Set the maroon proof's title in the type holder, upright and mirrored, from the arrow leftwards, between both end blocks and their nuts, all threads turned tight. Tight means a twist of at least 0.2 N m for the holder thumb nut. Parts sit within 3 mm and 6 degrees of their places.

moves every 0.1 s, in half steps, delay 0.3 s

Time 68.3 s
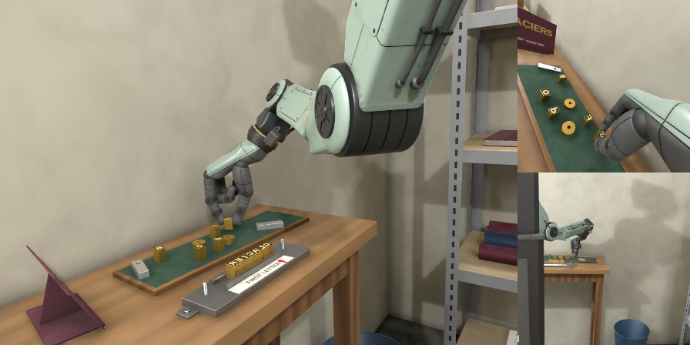C511 R480561450496600501403496524003t520541648i521572650m508552586r487548576e529506363

R530482492500554500500m500500496r500501497
R534492489500566500500
R537498488500572500500i502489496m500500497r500501497
R537500488501572498500
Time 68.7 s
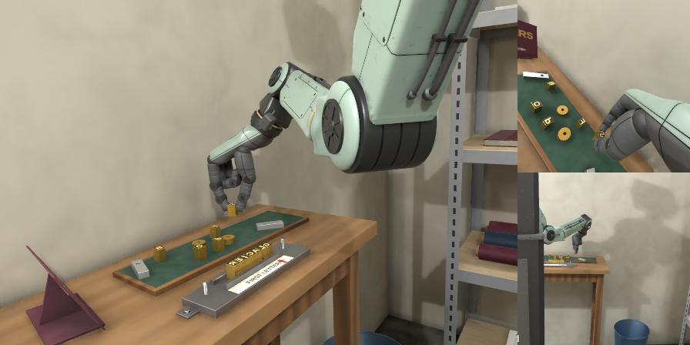C511 R484553449497600502411496545003t520541649i521571650m508553581r487549572e530509358

R536500490501570498500m500501498r500501498
R536500492501568498500
R536502492501568498500t502512496m500501498r500501499
R536502490501570498500
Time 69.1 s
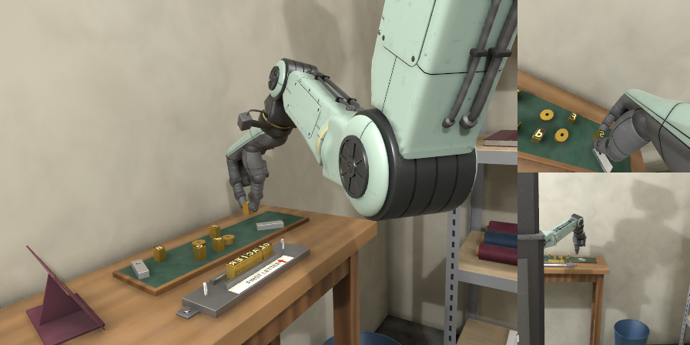C511 R492552447498600503446496584003t520541649i522571650m508553577r487550569e532517343

R536502490501570498500
R534500491501570498500
R536500490499572498500
R540500491499576498500
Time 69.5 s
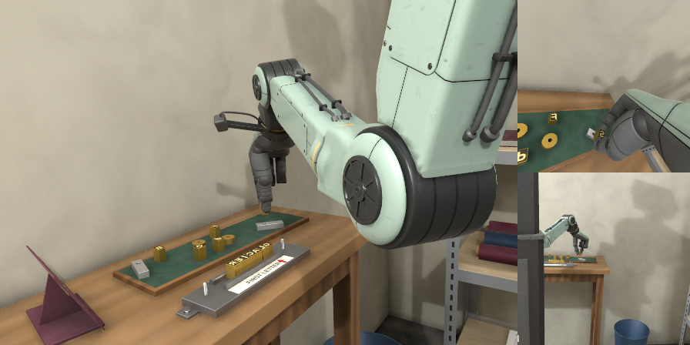C511 R500553445499600504497496600003t520541648i522572650m508554575r487551568e531520334

R542502492499580498500
R543500490499584498500
R543502490499584498500
R538506491498578499500
